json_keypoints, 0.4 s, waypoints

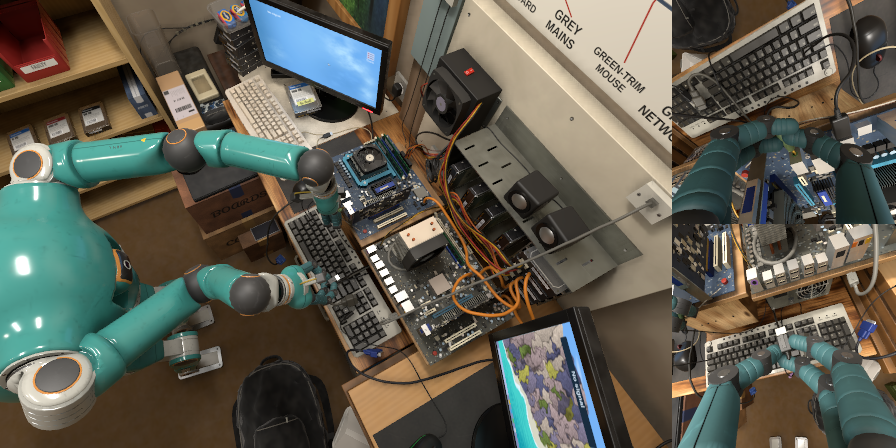R 600 -186 969, 64 9 -76, -4 -99 -15, 0, tips 0 -10 145, 12 13 146, -12 0 144. L 680 -20 955, 18 -1 -98, 34 94 5, 0, tips 0 7 130, 12 5 128, -12 -7 131. Base. Camera 531 -396 1776, 16 38 -91, 94 -34 2
{"right": {"points": [523.2, -197.2, 1060.8, 600.6, -176.0, 971.0, 599.9, -195.8, 967.9], "thumb": [0.0, -9.9, 144.8], "index": [11.5, 12.9, 145.9], "middle": [-11.5, 0.2, 144.3]}, "left": {"points": [658.4, -19.5, 1072.7, 683.1, -11.1, 955.1, 676.3, -29.9, 954.0], "thumb": [0.0, 6.7, 129.6], "index": [11.5, 5.3, 128.0], "middle": [-11.5, -7.5, 131.3]}, "base": [0.0, 0.0, 0.000]}

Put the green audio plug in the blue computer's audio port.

{"right": {"points": [523.2, -197.2, 1061.8, 600.6, -175.9, 972.1, 600.0, -195.7, 969.1], "thumb": [0.0, 8.7, 135.3], "index": [11.5, -2.3, 139.8], "middle": [-11.5, -9.2, 139.5]}, "left": {"points": [645.6, -37.6, 1065.8, 684.2, -8.6, 955.4, 677.2, -26.5, 950.1], "thumb": [0.0, -4.0, 121.4], "index": [11.5, 9.2, 123.9], "middle": [-11.5, 6.9, 123.6]}, "base": [0.4, -0.2, -0.001]}
